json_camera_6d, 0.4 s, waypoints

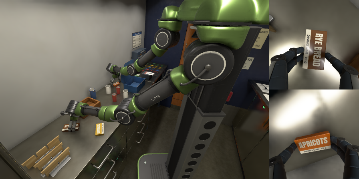R -221 -72 1441, -11 79 61, -78 31 -55, 89, tips 0 -55 146, 12 50 146, -12 53 146. L -437 261 869, -32 84 43, -17 -50 85, 55, tips 0 37 146, 12 -35 147, -12 -35 147. Base. Camera 1580, 2 -86 -51
{"right": {"position": [-0.221, -0.072, 1.441], "rotation": [0.617, 0.537, -0.576, -0.779, 0.309, -0.546], "gripper": 0.089, "thumb": [0.000, -0.055, 0.146], "index": [0.012, 0.050, 0.146], "middle": [-0.012, 0.053, 0.146]}, "left": {"position": [-0.437, 0.261, 0.869], "rotation": [-0.931, -0.196, -0.307, -0.174, -0.502, 0.847], "gripper": 0.055, "thumb": [0.000, 0.037, 0.146], "index": [0.012, -0.035, 0.147], "middle": [-0.012, -0.035, 0.147]}, "base": [0.000, 0.000, 0.000]}

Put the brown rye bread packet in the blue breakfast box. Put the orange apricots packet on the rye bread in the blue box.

{"right": {"position": [-0.225, -0.075, 1.431], "rotation": [0.569, 0.564, -0.599, -0.813, 0.272, -0.516], "gripper": 0.072, "thumb": [0.000, -0.046, 0.146], "index": [0.012, 0.044, 0.146], "middle": [-0.012, 0.046, 0.146]}, "left": {"position": [-0.427, 0.255, 0.863], "rotation": [-0.939, -0.186, -0.289, -0.161, -0.505, 0.848], "gripper": 0.037, "thumb": [0.000, 0.026, 0.144], "index": [0.012, -0.026, 0.145], "middle": [-0.012, -0.026, 0.146]}, "base": [0.000, 0.000, 0.000]}
